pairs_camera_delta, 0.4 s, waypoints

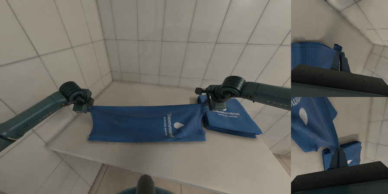R 322 38 560, 8 35 93, 3 -94 35, 3. L -319 53 589, -18 35 92, 4 -93 37, 4. Base. Head 0 36. Camera 1346, 0 -81 -59

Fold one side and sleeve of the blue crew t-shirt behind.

R: position x=+1 y=+5 z=+26 rotation rx=-2.4 ry=+0.1 rz=+0.1 grip=-2 | L: position x=+0 y=+5 z=+24 rotation rx=-2.0 ry=+0.0 rz=+0.0 grip=-3 | head pan=+0.1 tilt=+0.0
